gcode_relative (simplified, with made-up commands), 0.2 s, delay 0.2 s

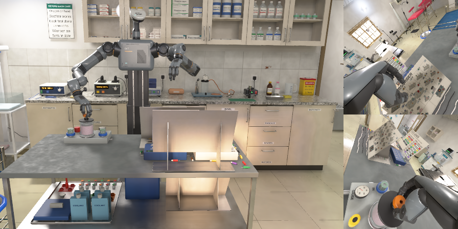R 573 -297 187, -1 0 -100, 67 75 -1, 31, tips 16 24 123, 26 71 125, 6 70 124, -13 41 63. L 520 287 432, 1 0 -100, -95 30 0, 12, tips 17 -27 123, 25 -66 125, 6 -44 75, -13 -40 67. Base. Camera 2462 216 656, -97 3 -24, 3 100 2

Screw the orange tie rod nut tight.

T1 G91 G1 X0.2 Y0.5 Z0.2 A0.0 B0.1 C-22.2 S14.9
T1 M100 (thumb) -0.7 1.6 -0.2
T1 M100 (index) -1.0 -2.8 0.0
T1 M100 (middle) 0.0 -3.6 -0.7
T1 M100 (ring) -0.1 0.0 -2.7
T2 G91 G1 X0.0 Y0.0 Z0.0 A0.0 B0.0 C0.0 S12.2
